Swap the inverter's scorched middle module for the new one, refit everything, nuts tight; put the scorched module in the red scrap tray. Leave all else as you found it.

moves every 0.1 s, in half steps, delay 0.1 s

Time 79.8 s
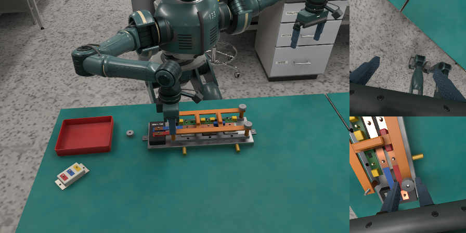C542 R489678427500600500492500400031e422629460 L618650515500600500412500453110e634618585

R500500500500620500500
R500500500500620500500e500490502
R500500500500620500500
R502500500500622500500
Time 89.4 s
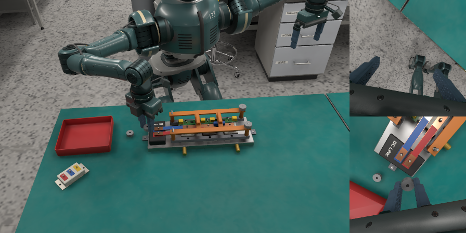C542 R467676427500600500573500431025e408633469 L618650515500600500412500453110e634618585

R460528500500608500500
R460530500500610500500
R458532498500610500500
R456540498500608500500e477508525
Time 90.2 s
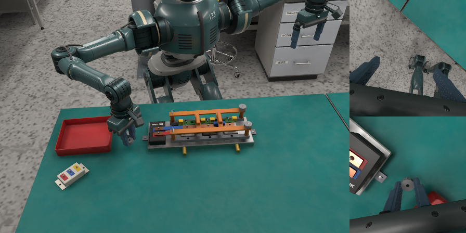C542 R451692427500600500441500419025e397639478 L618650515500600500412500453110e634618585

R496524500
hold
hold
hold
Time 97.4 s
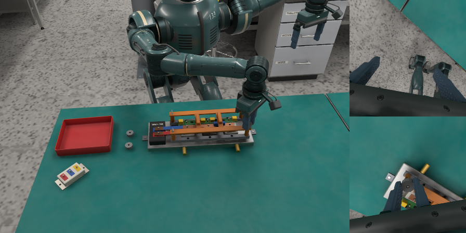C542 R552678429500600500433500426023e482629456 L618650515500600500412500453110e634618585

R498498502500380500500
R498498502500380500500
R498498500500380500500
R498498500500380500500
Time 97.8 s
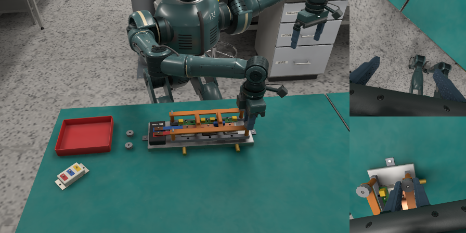C542 R552678430500600500513500401023e482630456 L618650515500600500412500453110e634618585

R498498500500380500500
R498498500498380500500
R498498500498380500500
R498498500498380500500
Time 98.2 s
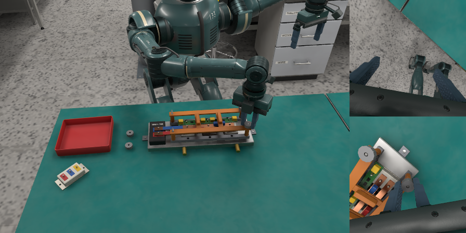C542 R552678430500600501589501455023e482631456 L618650515500600500412500453110e634618585

R498498498498380498500
R498498498498380498500e498496498
R498498498498380498500
R500498500498388498500
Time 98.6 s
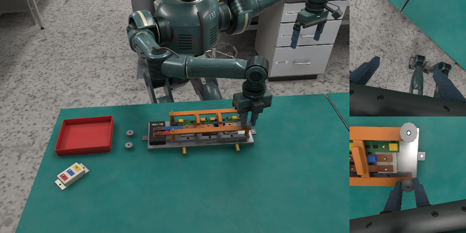C542 R551678430499600500592500539023e482631456 L618650515500600500412500453110e634618585

R500498500500428498500
hold
hold
hold
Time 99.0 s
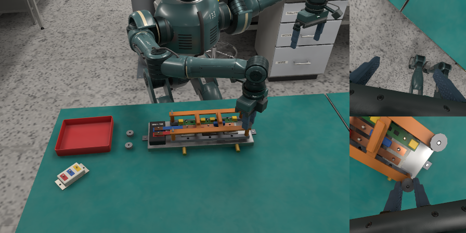C542 R551678430499600500568500573023e482631456 L618650515500600500412500453110e634618585

R500498500500550498510
R500498500500598500508
R500500500502622500500
R500502500502624500500
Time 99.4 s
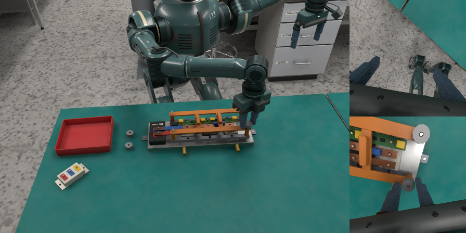C542 R551678430499600500593501537031e482631456 L618650515500600500412500453110e634618585

R500500500500624498500
R500500500500622500500
R500500500500624500500
R500500500500624500500
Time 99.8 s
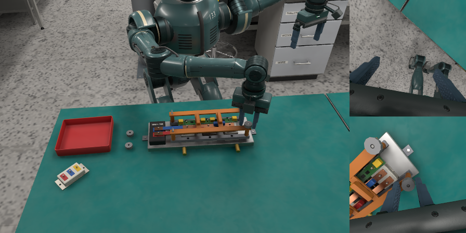C542 R551678430500600500592500461031e481631456 L618650515500600500412500453110e634618585

R500500500500624500500
R500500500502624500500
R500500500502624500500
R500500500500624500500e498488502
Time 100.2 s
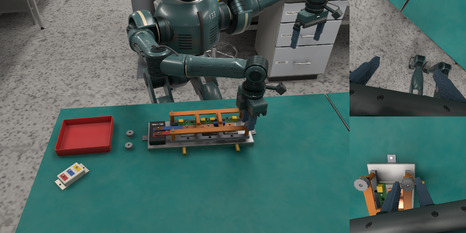C542 R551678430500600500516500401031e481630456 L618650515500600500412500453110e634618585

R500500500500622500500
R500500500500622500500
R500500500500624500500
R500500500500624500500
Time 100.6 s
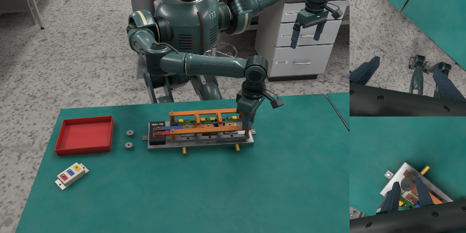C542 R551678430500600500443500418031e481628456 L618650515500600500412500453110e634618585

R500500500500624500500
R500500500502624500500
R500500500502624500500
R500500500500608500489
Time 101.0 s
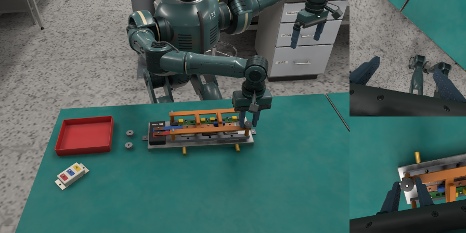C542 R551678430500600500400500505031e481627456 L618650515500600500412500453110e634618585

R500500500500524500500
R500500500500434500500
R498500500500386500500
R498500500498376500500
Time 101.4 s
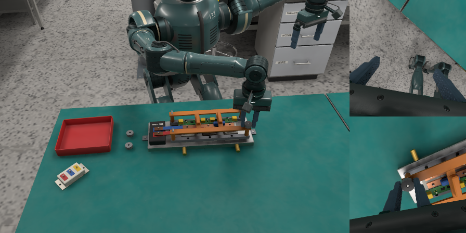C542 R551678430500600500400500505025e481627456 L618650515500600500412500453110e634618585

R498500500498374500493
R500500500498376500504
R500500500498376500500
R500500500498376500500
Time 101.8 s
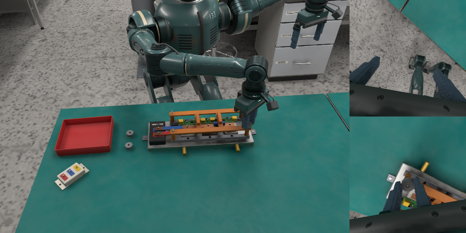C542 R551678430500600500434500425025e481628456 L618650515500600500412500453110e634618585

R498500500498376500500
R500500500498376500500
R500500500498376500500
R500500500498376500500
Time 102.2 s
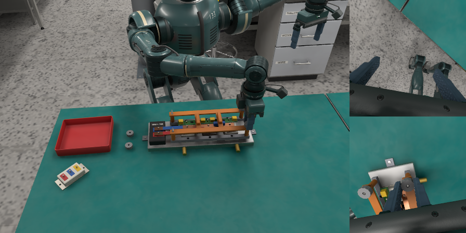C542 R551678430500600501517501402025e481630456 L618650515500600500412500453110e634618585

R500500500498376500500
R500500500498374500500
R500500500498374498500
R500500500498376498500
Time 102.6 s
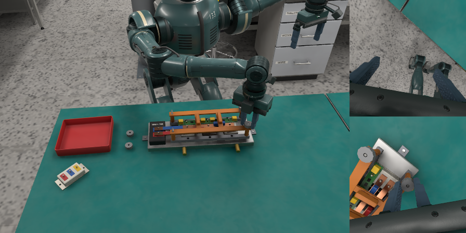C542 R551678430499600501582501443025e482631456 L618650515500600500412500453110e634618585

R498500500498376498500
R498498500498376498500
R498498500500376498500
R498498500500384498500
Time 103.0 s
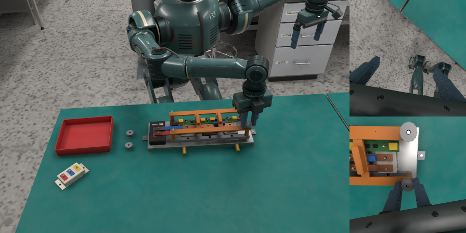C542 R551678430499600500592501539025e482631456 L618650515500600500412500453110e634618585

R498498500500426500500
R498500500500470500500
hold
hold
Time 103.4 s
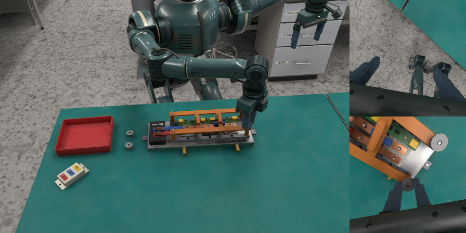C542 R551678430499600500566501575025e482632456 L618650515500600500412500453110e634618585

R498500500500552500510
R498500500502602500507e496488502
R498500500502624500500
R500498500500624500500
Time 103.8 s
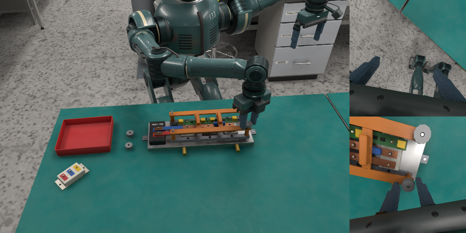C542 R551678430499600500592500538032e482631456 L618650515500600500412500453110e634618585

R502500502500624500500
R500500500500626500500
R500500500500624500500
R500500500500624500500
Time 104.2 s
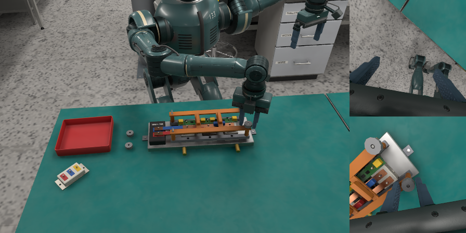C542 R551678430500600500587500451032e482630456 L618650515500600500412500453110e634618585

R500500500500624500500
R500500500500624500500
R500500500500624500500
R500498500500624500500
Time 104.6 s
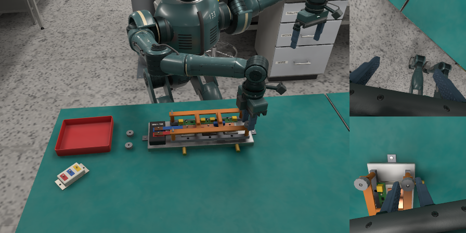C542 R551678430500600500528500404032e481629456 L618650515500600500412500453110e634618585

R500498500500624500500
R500500500500624500500
R500502500500626500500
R500500500500624500500
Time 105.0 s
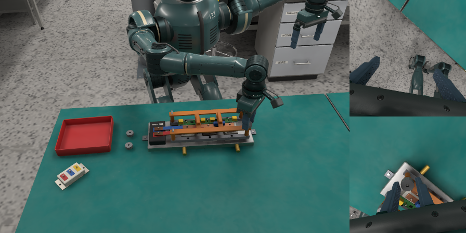C542 R551678430500600500433500425032e481628456 L618650515500600500412500453110e634618585

R500500500500624500500
R500500500500624500500
R500500500500624500500
R500500500500608500489
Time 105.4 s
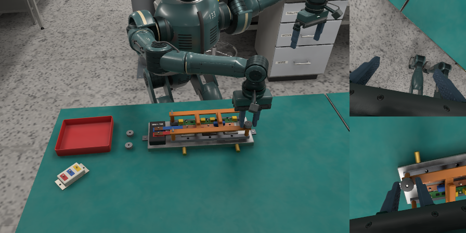C542 R551678430500600500400500505032e481627456 L618650515500600500412500453110e634618585

R500500500500526500500
R500500500500434500500
R498500500500386500495
R500500500500376500500
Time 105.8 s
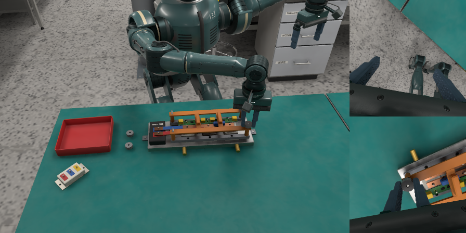C542 R551678430500600500400500505023e481627456 L618650515500600500412500453110e634618585

R500500500500374500500
R498500500500374500500
R498500500500376500500
R498500500498378500500
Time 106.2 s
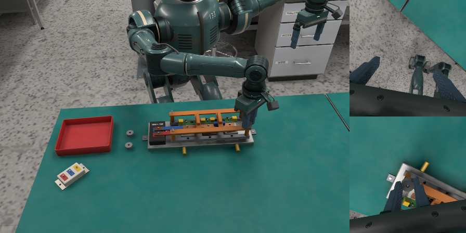C542 R551678430500600500434500425023e481628456 L618650515500600500412500453110e634618585

R498500500498376500500
R498500500498374500500
R498500500498374500500
R498500500498376500500
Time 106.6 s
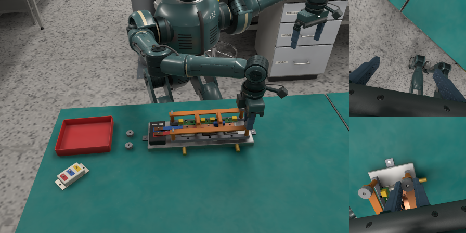C542 R551678430500600500517500401023e481630456 L618650515500600500412500453110e634618585

R498500500498376500500
R498500500498376500500
R498500500498376500500
R498498500498376500500
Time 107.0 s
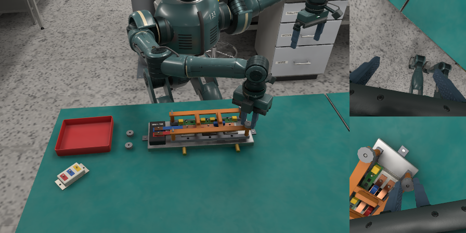C542 R551678430500600501582500442023e482631456 L618650515500600500412500453110e634618585

R498498500498374498500
R498498500500376498500
R498498500500376500500
R498498500500384500500
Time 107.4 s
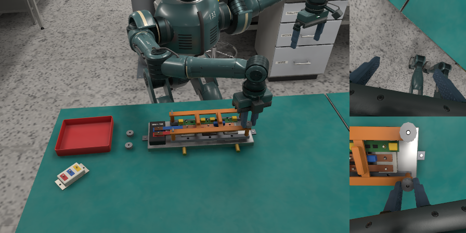C542 R551678430500600500593500538023e482631456 L618650515500600500412500453110e634618585

R498498500500426500500
R498498500500470500500
hold
hold
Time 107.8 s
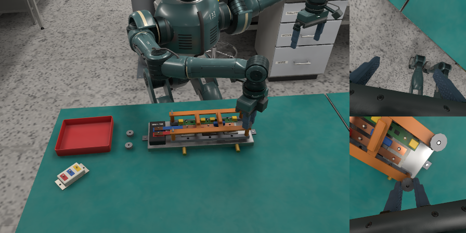C542 R551678430499600500567500575023e482632456 L618650515500600500412500453110e634618585

R498500500500552500510
R498500500500602500508e498492500
R498498500500624500500
R500498500500624500500
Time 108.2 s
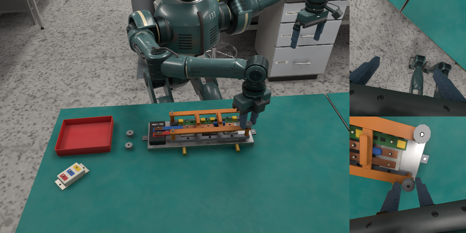C542 R551678430499600500593500537031e482631456 L618650515500600500412500453110e634618585

R502500500500624500500
R502500500500626500500
R500500500500626498500
R500500500500624498500
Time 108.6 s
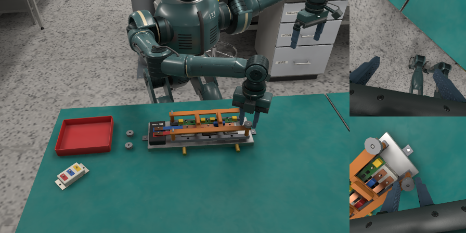C542 R551677430500600500587500451031e482630456 L618650515500600500412500453110e634618585

R500500500502624500500
R500500502502624500500
R500500500500624500500
R500500500500624500500
